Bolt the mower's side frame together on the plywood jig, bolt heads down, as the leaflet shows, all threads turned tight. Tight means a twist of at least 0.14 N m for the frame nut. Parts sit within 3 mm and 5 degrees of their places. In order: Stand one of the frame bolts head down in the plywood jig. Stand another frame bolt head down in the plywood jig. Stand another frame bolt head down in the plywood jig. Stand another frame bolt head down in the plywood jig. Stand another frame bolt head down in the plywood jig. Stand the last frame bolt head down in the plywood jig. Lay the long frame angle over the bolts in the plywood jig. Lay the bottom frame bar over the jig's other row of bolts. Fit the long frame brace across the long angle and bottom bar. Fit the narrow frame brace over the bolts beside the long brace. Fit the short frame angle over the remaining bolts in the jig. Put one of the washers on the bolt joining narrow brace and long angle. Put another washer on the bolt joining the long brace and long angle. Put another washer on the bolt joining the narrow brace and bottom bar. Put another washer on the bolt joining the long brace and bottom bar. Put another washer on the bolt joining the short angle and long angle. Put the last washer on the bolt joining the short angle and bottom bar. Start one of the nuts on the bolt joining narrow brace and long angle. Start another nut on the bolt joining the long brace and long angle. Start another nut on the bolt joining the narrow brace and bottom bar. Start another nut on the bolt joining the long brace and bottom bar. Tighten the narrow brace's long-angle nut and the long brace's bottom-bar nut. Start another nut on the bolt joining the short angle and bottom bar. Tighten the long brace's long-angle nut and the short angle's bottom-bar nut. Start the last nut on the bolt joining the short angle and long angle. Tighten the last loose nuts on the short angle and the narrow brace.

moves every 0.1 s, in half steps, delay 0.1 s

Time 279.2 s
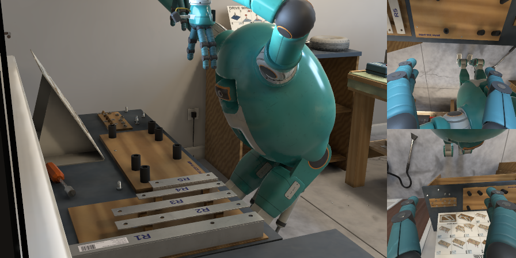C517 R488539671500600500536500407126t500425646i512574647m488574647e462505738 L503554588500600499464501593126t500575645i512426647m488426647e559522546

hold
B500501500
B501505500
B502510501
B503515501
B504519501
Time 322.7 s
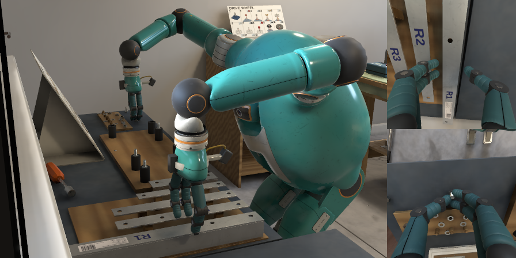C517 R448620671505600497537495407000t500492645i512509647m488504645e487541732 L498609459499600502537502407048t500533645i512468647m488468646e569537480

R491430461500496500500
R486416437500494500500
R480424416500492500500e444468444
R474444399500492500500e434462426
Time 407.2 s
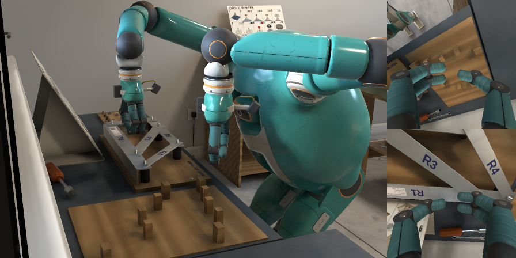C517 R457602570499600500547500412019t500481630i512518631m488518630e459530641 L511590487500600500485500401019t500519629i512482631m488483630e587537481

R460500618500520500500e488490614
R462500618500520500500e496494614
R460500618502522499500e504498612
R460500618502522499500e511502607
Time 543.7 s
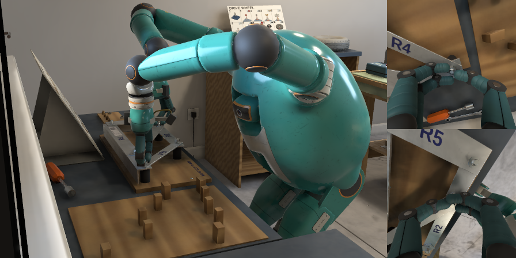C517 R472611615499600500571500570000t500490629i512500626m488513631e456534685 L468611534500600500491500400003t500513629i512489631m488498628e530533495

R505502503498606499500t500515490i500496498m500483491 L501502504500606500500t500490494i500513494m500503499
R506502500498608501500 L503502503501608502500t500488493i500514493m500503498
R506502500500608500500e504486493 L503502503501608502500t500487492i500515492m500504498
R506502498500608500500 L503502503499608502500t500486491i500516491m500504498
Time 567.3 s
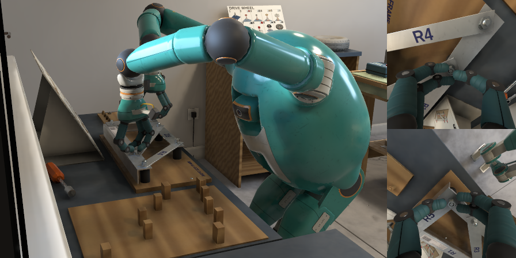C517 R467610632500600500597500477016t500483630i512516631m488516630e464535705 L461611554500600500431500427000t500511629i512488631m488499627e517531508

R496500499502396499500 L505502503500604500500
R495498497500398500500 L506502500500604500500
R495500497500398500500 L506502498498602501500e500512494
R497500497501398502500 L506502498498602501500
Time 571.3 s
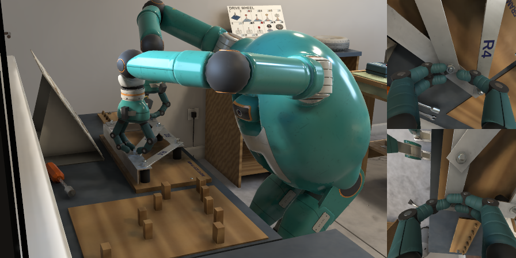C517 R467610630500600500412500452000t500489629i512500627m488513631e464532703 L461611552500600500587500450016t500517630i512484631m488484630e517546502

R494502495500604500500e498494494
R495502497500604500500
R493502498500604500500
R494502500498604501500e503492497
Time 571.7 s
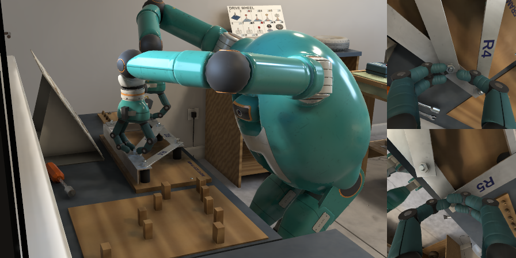C517 R467610630500600500404500527000t500489629i512500627m488513631e464531702 L461611552500600500587500450016t500517630i512484631m488484630e517546502

R494502502498604501500
R494502502500602500500
R495502504500596500500t500506496m500490495
R496502501500562500500t500502499m500496499
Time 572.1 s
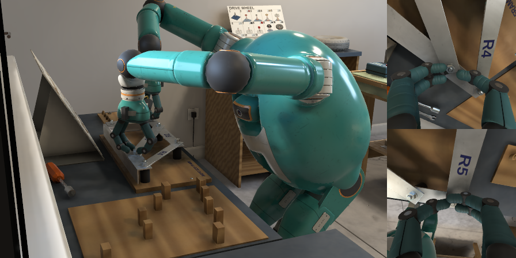C517 R466610630500600500450500587000t500489629i512500627m488513631e465529702 L461611552500600500587500450016t500517630i512484631m488484630e517546502

R498502501500522500500t500499500i500501500m500501500
Rt500498500i500502500m500502500
Rt500496500i500504500m500504500
Rt500495500i500505500m500505500
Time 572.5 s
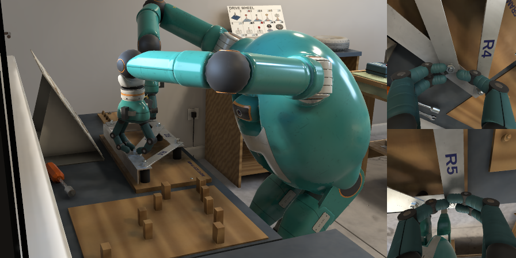C517 R465610631500600500467500594003t500488629i512501627m488514632e465530702 L461611552500600500587500450016t500517630i512484631m488484630e517546502

Rt500494500i500512502m500505499
Rt500497500i500511503m500501499
Ri500509503m500499499
Ri500505502m500498500
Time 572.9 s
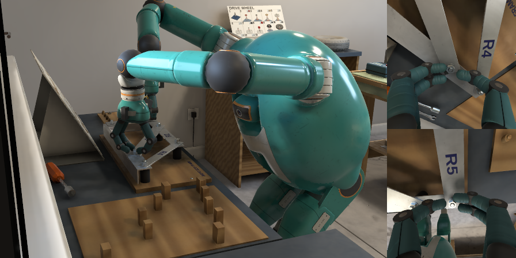C517 R465611631500600500467500594016t500483629i512512629m488518631e465530702 L461611552500600500587500450016t500517630i512484631m488484630e517546502

hold
R500500500500492500500i500502501 L500500500500492500500
R502500499500454500500e501496498 L501500502500456500500
R501500498500414500500 L503502503500416500500
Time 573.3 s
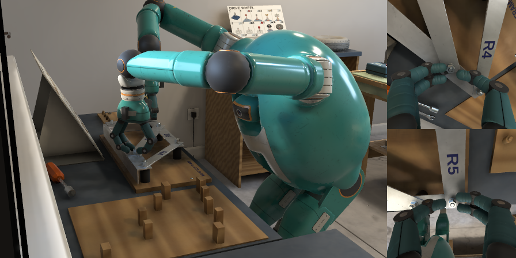C517 R465611631500600500460500592016t500483629i512515630m488517631e465530702 L461611552500600500590500456016t500517630i512484631m488484630e517546502

R503498497500394500500 L505502503500398500500e502490501
R503500497500392500500 L504500501499396498500
R504500499500390500500 L503498503499392498500
R504500499500390500500e500502500 L503502503500392500500e501488504
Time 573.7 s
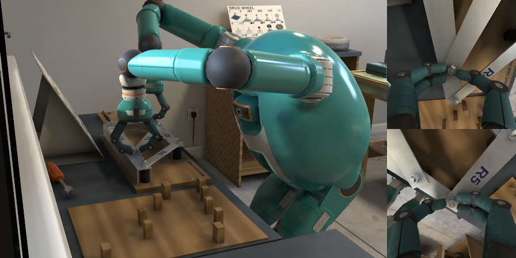C517 R466610630500600500407500537017t500483629i512516630m488517631e464530702 L462611553500600500595500530016t500517630i512484631m488484630e518544502

R504500501500390500500 L503500503500394500500
R506500500502390499500 L503498503500394500500
R505500503502390499500 L501500504500392500500
R503500503500392500500e501504504 L501500504500394500500e499486504
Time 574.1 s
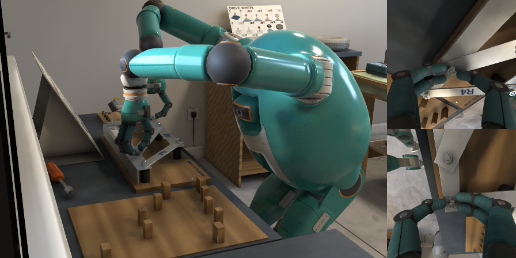C517 R467610630500600500410500456017t500483629i512516630m488517631e464531702 L463611554500600500544500590016t500517630i512484631m488484630e518542502

R501500504500392500500 L502500506500396500500
R501500504500390500500 L500500506500394500500
R502502506500392500500e502504506 L499502504501394498500e500486508
R501500504500392500500 L497500503501394498500
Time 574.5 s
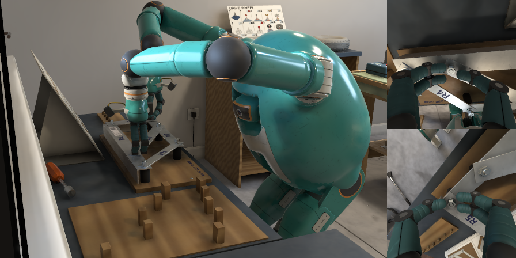C517 R468611631500600500471500404017t500483629i512516630m488517631e464533703 L463611555500600500466500594016t500517630i512484631m488484630e518540503

R499498504500390500500 L497498503500394500500
R497500505502390499500 L497500503500394500500
R497500505502390501500e501502502 L497502503499394498500
R497500503501390502500 L494500502499394498500e495486512
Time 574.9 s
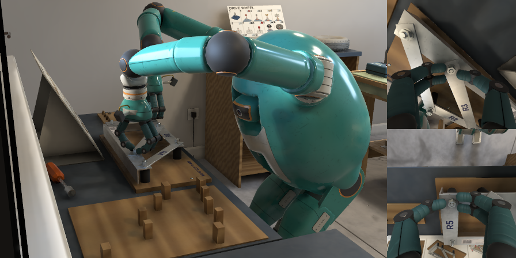C517 R468610632500600500550500414017t500483629i512516630m488517631e464534705 L462611555500600500409500542016t500517630i512484631m488484630e517537505

R496500501500390500500 L494498502500394500500
R496500501502392499500 L496500499500394500500
R496500501500390500500e501502502 L497500497499392498500e501482510
R496502501500392500500 L497500497499394498500
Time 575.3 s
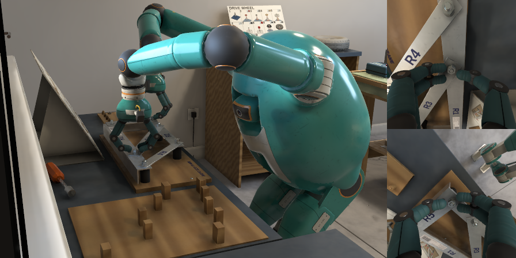C517 R467610632500600500595500469017t500483629i512516630m488517631e464535705 L461611555500600500404500473016t500517630i512484631m488484630e517535507

R496500499500390500500 L498500499500394500500
R496500499502392499500e497502497 L498502499500394500500
R495500497502390499500 L497500497499394498500
R497500497500398500500t500504500i500496500m500496500 L499498496499402498500t500496500i500504500m500504500
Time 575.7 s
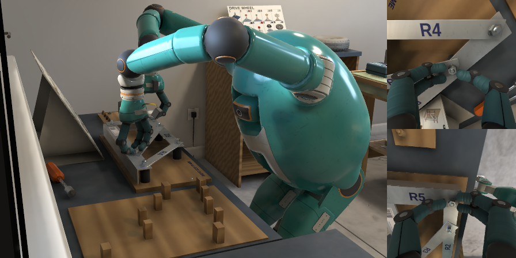C517 R466610632500600500582500557017t500483629i512516630m488517631e464536706 L460611554500600500462500407016t500517630i512484631m488484630e517531509

R499500498500438500500t500505500i500495500m500495500 L501500498500440500500t500495500i500505500
Rt500505500m500495500 L499500498501480502500i500505500m500505500
R500500500500496500500t500504500i500495500m500495500 L500500500500496500500t500501499i500505500m500505500
Rt500503500i500495500m500495500 Li500505500m500505500
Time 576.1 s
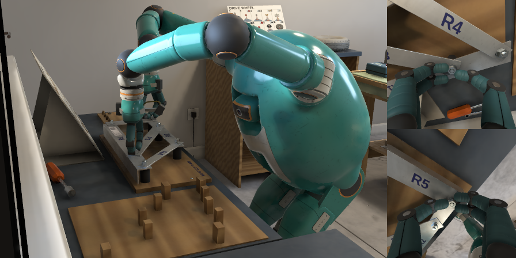C517 R466610632500600500555500584008t500487629i512512630m488513631e463537705 L460611554500600500498500400009t500513630i512488631m488488630e517529509

Rt500498500i500495500m500500499 Li500499500m500505501
Ri500495500m500500499 Li500499500m500505500
Rt500502498i500499499m500497498 Lt500499500i500501499m500500499
Rt500507497i500498498m500494498 Lt500495498i500506498m500502498
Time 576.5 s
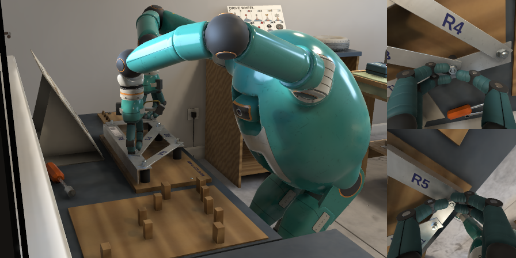C517 R466610632500600500554500584006t500486630i512506631m488512631e464537705 L460611554500600500498500400008t500516629i512489631m488494631e517529509

Rt500508496i500497497m500492497 Lt500491496i500509496m500504497
R500500500500508500500t500506497i500498498m500493497 L500500500500508500500t500489494i500510495m500506496
R501502502500546500500 L500502500500546500500
R503502503500586500500t500506497i500499500m500492496e504492501 L501502502500586500500i500511494m500504498e497510497
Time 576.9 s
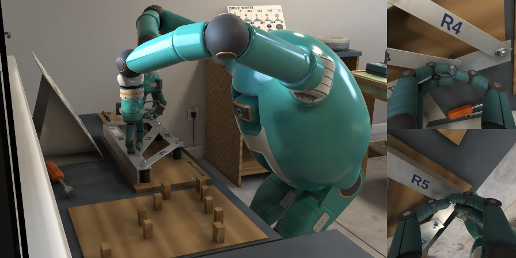C517 R465610632500600500560500580003t500488629i512504628m488512631e464537705 L460611554500600500491500400003t500514629i512489631m488497627e517529509

R503502503500604500500t500507496m500491496 L501502504501604502500t500490494i500512494
R505502503500610500500i500498500 L501502504501608502500
R504502501500610500500t500508495i500498499m500489495e502492499 L503502503500608500500
R504502501500608500500t500509494i500497498m500489494 L503502503500608500500
